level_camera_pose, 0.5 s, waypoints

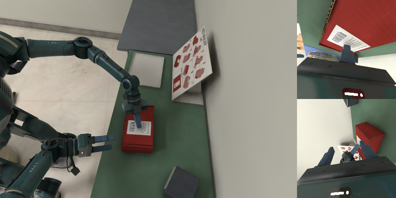R -96 699 304, 95 20 26, -20 98 0, 80. L 17 775 431, 22 80 -56, 93 0 36, 0. Base. Camera 867, 7 79 61, 100 -8 0
R476675326595520526480598500080 L504694358522580444593500536000 B500500500

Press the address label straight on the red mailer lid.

R476675326595519525480598500080 L496697358521580444593500536000
